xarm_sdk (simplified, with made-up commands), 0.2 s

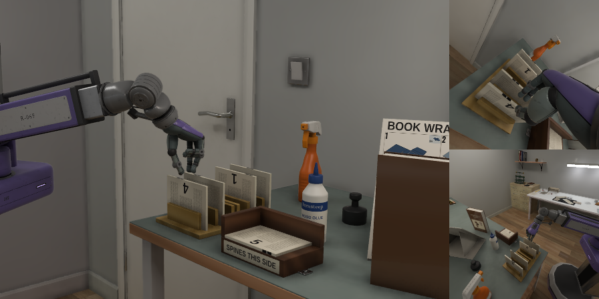R 618 70 157, 11 -5 -99, 49 87 1, 17, tips 15 32 122, 23 63 123, 7 63 123, -8 31 78, -18 32 70. Base. Camera 1195 -1304 487, -32 93 -19, 94 33 1
arm.set_servo_cartesian([617.6, 69.9, 157.0, 179.6, 7.0, 150.6])
arm.set_gripper_position(154)
arm.move_thumb(14.9, 31.6, 121.6)
arm.move_index(23.4, 63.5, 122.7)
arm.move_middle(6.7, 63.3, 122.7)
arm.move_ring(-8.5, 31.1, 78.1)
arm.move_little(-18.4, 32.0, 70.0)
base.move(0.0, 0.0, 0.0)

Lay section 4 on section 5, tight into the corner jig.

arm.set_servo_cartesian([617.2, 69.6, 150.3, 179.6, 7.0, 150.6])
arm.move_thumb(14.8, 31.6, 121.6)
arm.move_index(23.9, 64.0, 123.0)
arm.move_ring(-8.7, 31.2, 77.4)
arm.move_little(-18.1, 31.9, 70.1)
base.move(0.0, -0.1, 0.0)
